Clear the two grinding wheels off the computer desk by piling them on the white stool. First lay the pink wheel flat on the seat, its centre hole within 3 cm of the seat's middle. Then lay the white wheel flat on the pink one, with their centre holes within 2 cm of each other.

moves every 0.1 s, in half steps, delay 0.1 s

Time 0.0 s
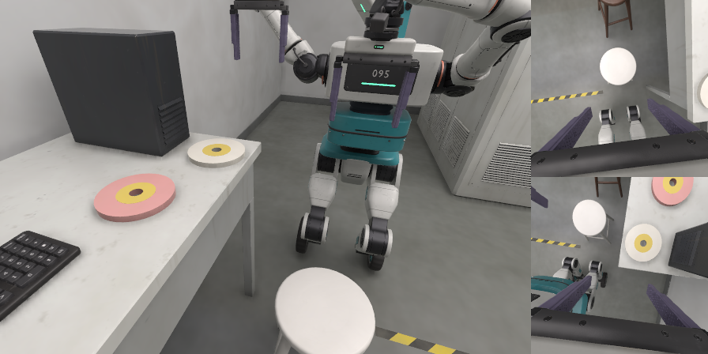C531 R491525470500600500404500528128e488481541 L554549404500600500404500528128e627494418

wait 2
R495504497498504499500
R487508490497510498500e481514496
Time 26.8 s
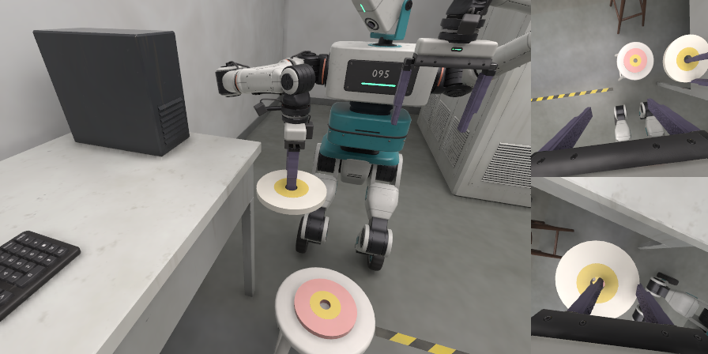C531 R517598407500600501503499600073e472543463 L589549400500600500404500528128e661495414

R539582463
R537584463496496500500
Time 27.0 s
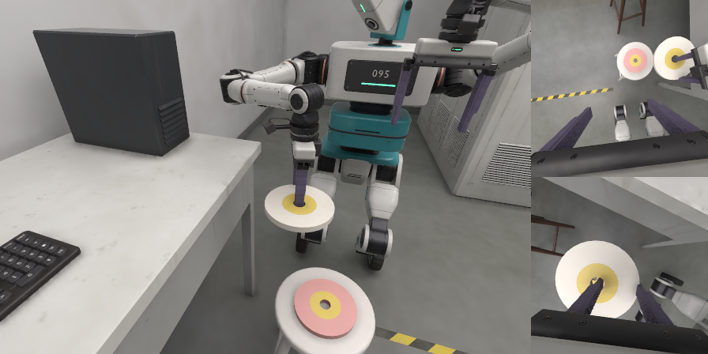C531 R522608402500600501501499600073e476547459 L589549400500600500404500528128e661495414

R538584464496494500500
R538584464
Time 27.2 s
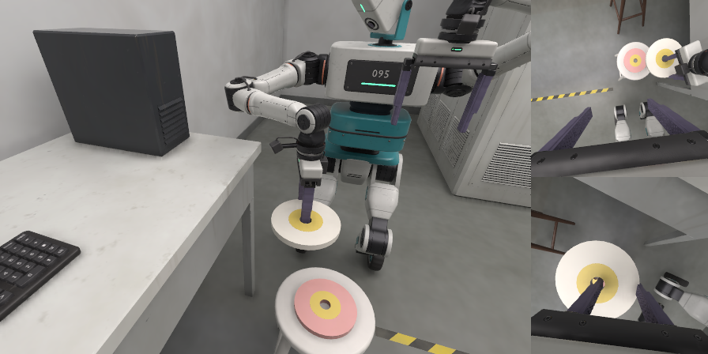C531 R525616399500600501500499600073e478549458 L589549400500600500404500528128e661495414

R537582463496496500500
R537582463496496500500
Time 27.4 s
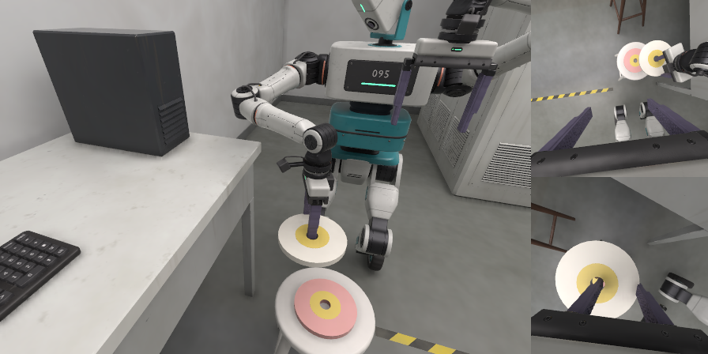C531 R530626396500600501498499600073e484554454 L589549400500600500404500528128e661495414

R538584464496496500500
R535586467495494502500
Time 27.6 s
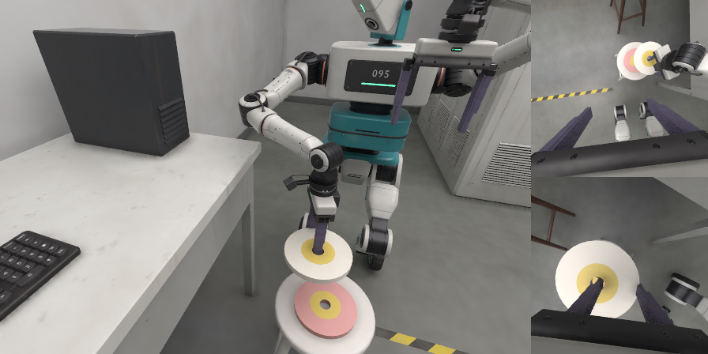C531 R534635392500600501496499600073e490558451 L589549400500600500404500528128e661495414

R528588470495494502500
R520584477
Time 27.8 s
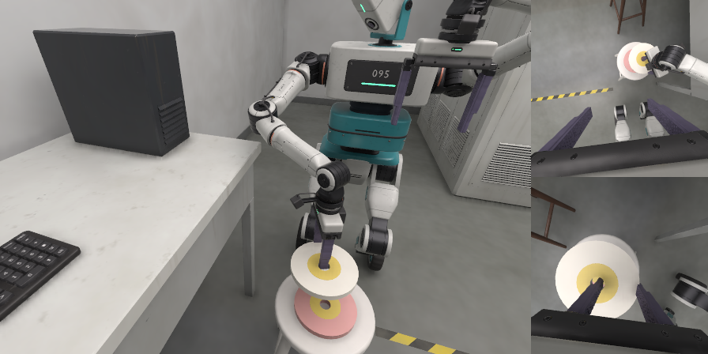C531 R539646388500600501494499600073e497563448 L589549400500600500404500528128e661495414

R511580485
R505570491
